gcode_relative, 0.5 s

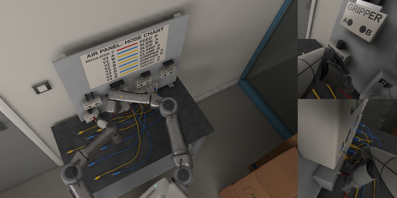R 714 -280 80, 35 9 -93, -26 -95 -19, 0, tips 18 41 123, 22 62 125, 7 49 68, -11 47 60. L 740 -181 89, 57 -65 -50, -76 -65 0, 0, tips 18 -39 123, 19 -62 124, 7 -47 80, -11 -43 71. Base. Camera 10 137 1598, 36 -35 -87, -66 -75 2

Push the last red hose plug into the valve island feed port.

T1 M100 (thumb) 0.5 6.0 -3.9
T1 M100 (index) 1.4 -5.9 -4.6
